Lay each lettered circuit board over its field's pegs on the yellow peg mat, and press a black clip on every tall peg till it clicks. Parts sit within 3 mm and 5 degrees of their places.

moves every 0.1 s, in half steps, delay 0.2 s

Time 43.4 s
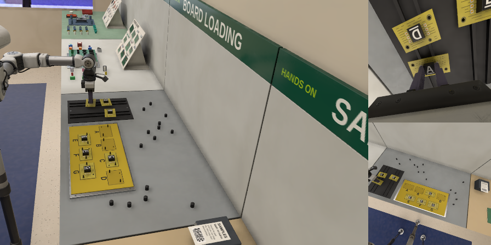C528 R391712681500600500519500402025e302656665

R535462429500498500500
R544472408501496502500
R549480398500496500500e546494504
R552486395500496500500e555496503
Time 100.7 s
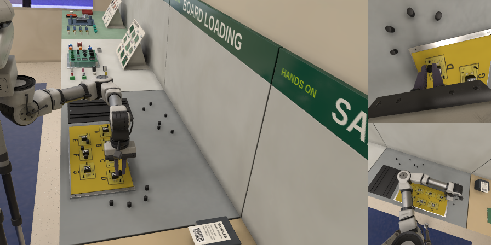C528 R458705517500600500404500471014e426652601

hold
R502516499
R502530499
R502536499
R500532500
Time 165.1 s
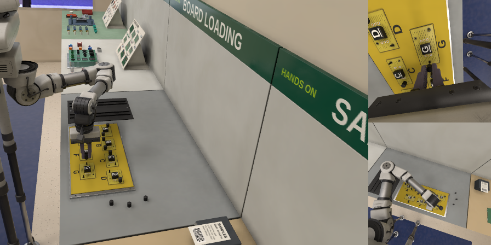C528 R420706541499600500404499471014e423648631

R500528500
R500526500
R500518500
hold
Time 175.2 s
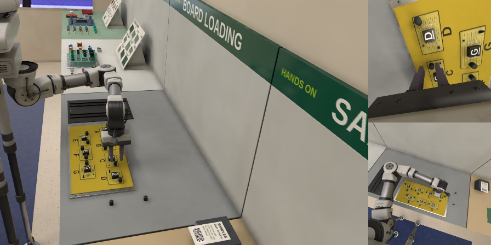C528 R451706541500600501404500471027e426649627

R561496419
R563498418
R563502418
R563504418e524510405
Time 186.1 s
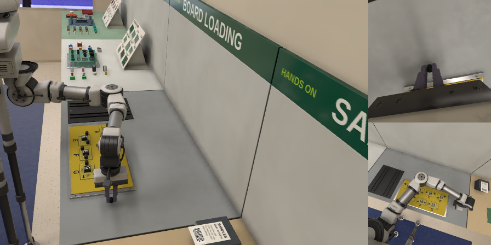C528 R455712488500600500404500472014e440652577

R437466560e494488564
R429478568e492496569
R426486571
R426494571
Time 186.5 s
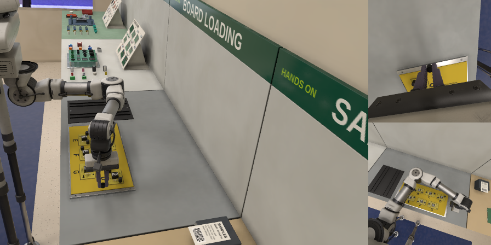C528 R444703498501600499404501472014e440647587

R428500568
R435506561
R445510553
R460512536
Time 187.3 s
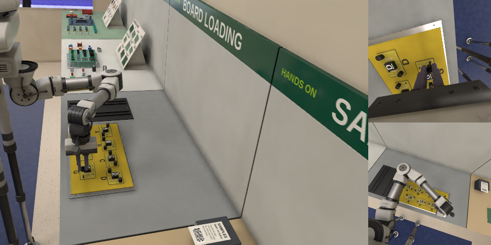C528 R422704519500600499404500472014e435647608

hold
hold
R500516500
R500530500
R500536500
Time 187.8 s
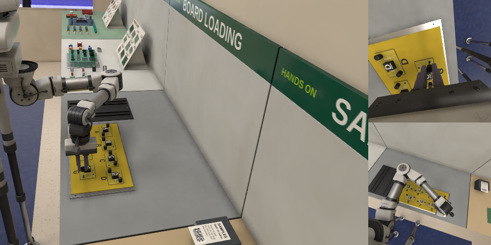C528 R422705519500600499404500472014e435647609

R500530500
R501530502
R500528500
R500518500
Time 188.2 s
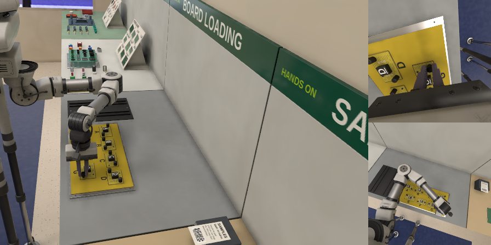C528 R422711519500600500404500472014e435650609

hold
R500504500
R500496500
R500494500
hold
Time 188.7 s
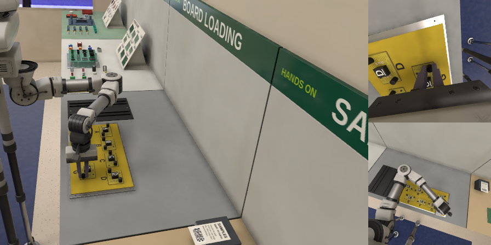C528 R422713519500600499404500472014e435651609

hold
R500494500502500499536
hold
hold
R500494500
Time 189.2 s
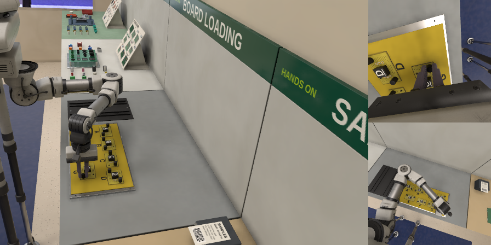C528 R422713519500600500404500472014e435651609

hold
hold
R500492500
R500474500
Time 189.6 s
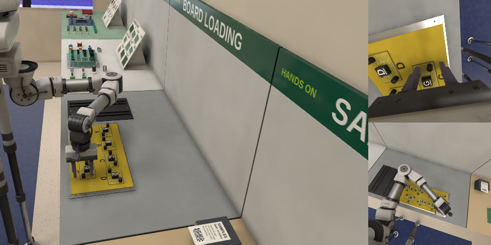C528 R422712519500600500404500472050e435650608

R498456501e499484503
R498442501e499480503
R495430504
R492420507
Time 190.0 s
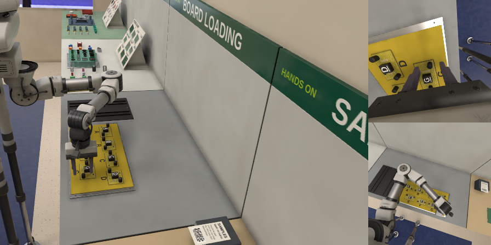C528 R422707519500600500404500472050e435648608

R485416510
R482414515
R479422517
R477436519501502502500
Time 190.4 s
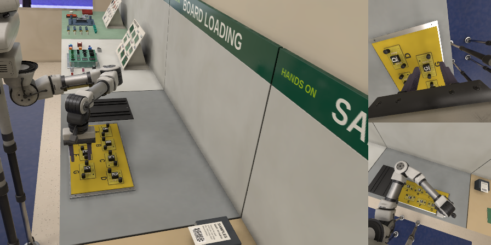C528 R420691521501600500404501472050e434641609

R479452517
R484468515e489474511
R490482508e490476508
R495494504
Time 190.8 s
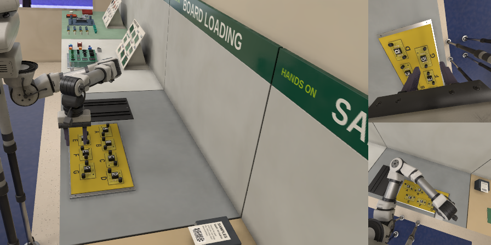C528 R416678524500600500404500472050e431634612

hold
hold
hold
hold
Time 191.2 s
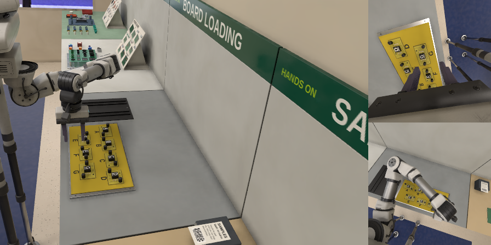C528 R415675525500600500404500473050e430631613

hold
hold
hold
hold
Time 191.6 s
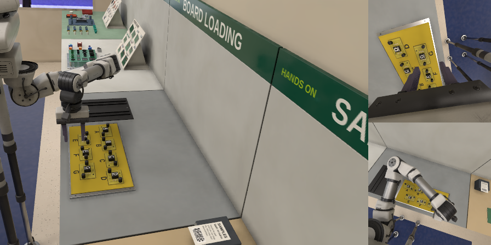C528 R415675525500600500404500473050e430631613

hold
hold
hold
hold
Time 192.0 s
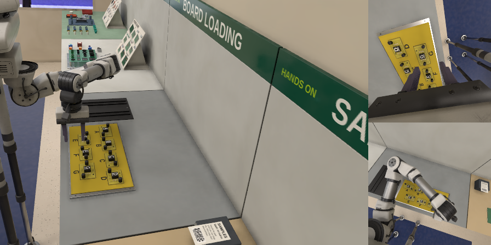C528 R415675525500600500404500472050e430631613

done
